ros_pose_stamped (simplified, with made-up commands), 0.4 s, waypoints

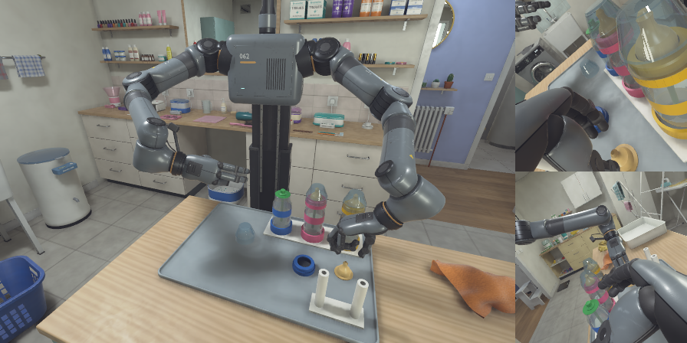R 462 -26 245, -78 45 -43, 50 87 0, 91, tips 16 -7 124, 28 100 125, 6 100 125, -13 40 66. L 548 319 89, -1 1 -100, 17 98 0, 40, tips 17 -18 124, 26 -75 125, 6 -75 125, -13 -40 67. Camera 1073 185 550, -88 -19 -44, -21 98 0
right_pose: {position: {x: 0.4619, y: -0.0257, z: 0.2452}, orientation: {x: -0.218, y: -0.818, z: -0.137, w: 0.514}}
right_gripper: {position: 0.0910}
right_thumb: {thumb_x: 0.0163, thumb_y: -0.0073, thumb_z: 0.1235}
right_index: {index_x: 0.0285, index_y: 0.1000, index_z: 0.1247}
right_middle: {middle_x: 0.0056, middle_y: 0.1004, middle_z: 0.1250}
right_ring: {ring_x: -0.0131, ring_y: 0.0401, ring_z: 0.0664}
left_pose: {position: {x: 0.5476, y: 0.3186, z: 0.0892}, orientation: {x: -0.087, y: -0.996, z: -0.002, w: 0.005}}
left_gripper: {position: 0.0401}
left_thumb: {thumb_x: 0.0169, thumb_y: -0.0182, thumb_z: 0.1237}
left_index: {index_x: 0.0260, index_y: -0.0745, index_z: 0.1250}
left_middle: {middle_x: 0.0056, middle_y: -0.0751, middle_z: 0.1247}
left_ring: {ring_x: -0.0131, ring_y: -0.0403, ring_z: 0.0667}

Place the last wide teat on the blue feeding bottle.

right_pose: {position: {x: 0.4614, y: -0.0258, z: 0.2454}, orientation: {x: -0.218, y: -0.818, z: -0.137, w: 0.514}}
right_gripper: {position: 0.0908}
right_thumb: {thumb_x: 0.0163, thumb_y: -0.0072, thumb_z: 0.1238}
right_index: {index_x: 0.0285, index_y: 0.0996, index_z: 0.1247}
right_ring: {ring_x: -0.0133, ring_y: 0.0402, ring_z: 0.0659}
left_pose: {position: {x: 0.5486, y: 0.3177, z: 0.0858}, orientation: {x: -0.089, y: -0.996, z: -0.004, w: 0.003}}
left_gripper: {position: 0.0394}
left_thumb: {thumb_x: 0.0169, thumb_y: -0.0197, thumb_z: 0.1237}
left_index: {index_x: 0.0258, index_y: -0.0726, index_z: 0.1250}
left_middle: {middle_x: 0.0056, middle_y: -0.0736, middle_z: 0.1246}
left_ring: {ring_x: -0.0131, ring_y: -0.0403, ring_z: 0.0668}
